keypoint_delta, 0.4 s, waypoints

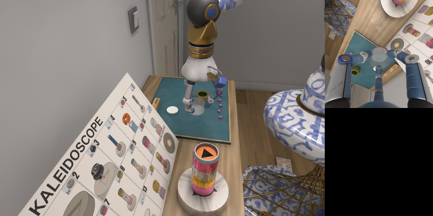R 81 358 484, -1 100 0, -99 -1 12, 42, tips 0 -27 146, 26 15 146, -26 15 146. Base. Camera 1364, -3 61 79, 100 5 0

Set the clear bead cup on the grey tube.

R493446365485500500514501496t500512495i484491494m516491493 B500500500
